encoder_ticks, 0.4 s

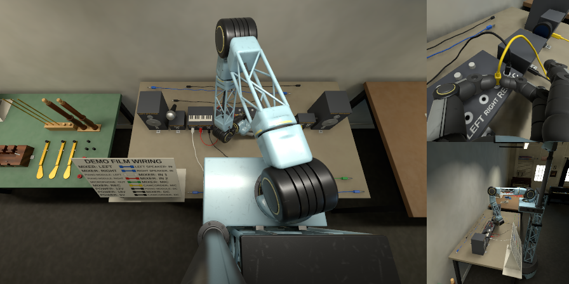R joints -14 83 8 119 64 -78 108, 542 -41 79, 52 -71 -47, -80 -60 1, 5, tips 0 -15 158, 30 95 176, 0 13 160, -30 95 176. Torso joints 789. Base. Head 0 69. Camera -4 203 1114, 36 0 -93, 0 -100 0
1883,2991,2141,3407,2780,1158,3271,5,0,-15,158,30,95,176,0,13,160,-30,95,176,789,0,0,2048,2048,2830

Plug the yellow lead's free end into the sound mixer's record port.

1883,2998,2141,3400,2779,1159,3271,0,0,2,146,30,94,176,0,-15,140,-30,95,176,789,0,0,2048,2048,2829
